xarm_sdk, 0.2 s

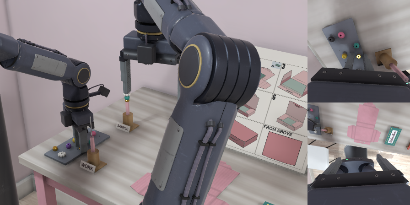R 367 -87 305, 0 0 -100, 0 -100 0, 110. L 526 201 22, 0 0 -100, -61 -79 0, 27. Base. Camera -455 -413 717, 83 33 -44, 36 -93 -1
right.set_servo_cartesian([367.2, -86.6, 305.1, 180.0, 0.1, 0.0])
right.set_gripper_position(850)
left.set_servo_cartesian([526.4, 200.9, 21.6, 179.9, -0.2, -37.8])
left.set_gripper_position(211)
base.move(0.0, 0.0, 0.0)

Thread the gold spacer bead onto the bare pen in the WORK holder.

left.set_servo_cartesian([526.7, 200.6, 21.5, 179.9, -0.2, -37.8])
left.set_gripper_position(80)
